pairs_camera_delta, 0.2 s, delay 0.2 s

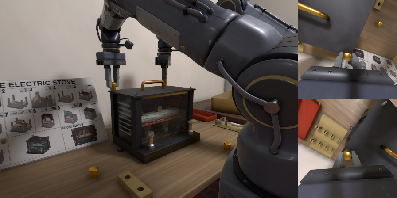R 78 -92 862, 0 98 18, -22 17 -96, 26. L -144 -60 690, 1 98 18, -60 15 -79, 26. Base. Camera 311, -1 -98 -18

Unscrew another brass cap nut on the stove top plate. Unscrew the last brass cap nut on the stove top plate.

R: position x=+0 y=+0 z=+0 rotation rx=-0.2 ry=-34.5 rz=-6.4 grip=-26 | L: position x=+0 y=+0 z=-1 rotation rx=-0.2 ry=-34.4 rz=-6.3 grip=-26 | base forward=+0 left=+0 turn_left=+0.0
